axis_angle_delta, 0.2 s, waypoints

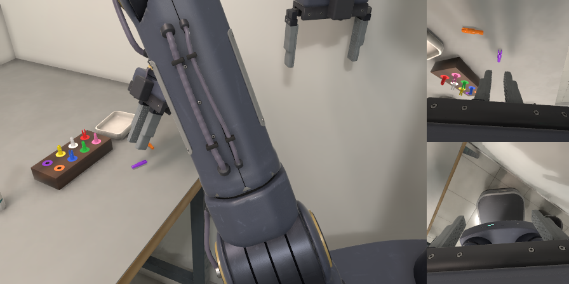R 377 5 199, 0 0 -100, 0 -100 0, 110. L 399 337 58, -22 45 -86, -90 -43 0, 19. Camera -231 340 474, 80 -18 -57, -22 -97 0

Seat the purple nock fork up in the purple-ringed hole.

right position: 0.0 0.0 0.0; rotation: 0.48 -0.87 0.03 0.1
left position: -0.1 -0.1 -1.8; rotation: -0.56 -0.30 0.77 0.2
